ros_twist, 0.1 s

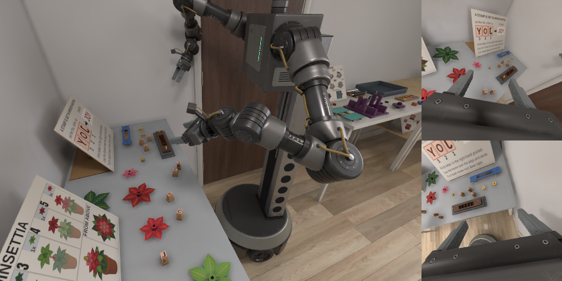R 498 -328 1098, 51 27 -82, 28 -95 -14, 110. L 465 314 1089, 69 -58 -44, -55 -81 20, 79. Base. Camera 432 921 1441, -10 -84 -54, -99 11 1

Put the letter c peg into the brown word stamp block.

right_twist: {linear: {x: 0.000, y: 0.000, z: 0.000}, angular: {x: 0.00, y: 0.00, z: 0.00}}
right_gripper: {position: 0.110}
left_twist: {linear: {x: 0.030, y: 0.161, z: -0.191}, angular: {x: 0.53, y: 0.59, z: 0.13}}
left_gripper: {position: 0.039}
cmd_vel: {linear: {x: 0.000, y: 0.000}, angular: {z: 0.00}}
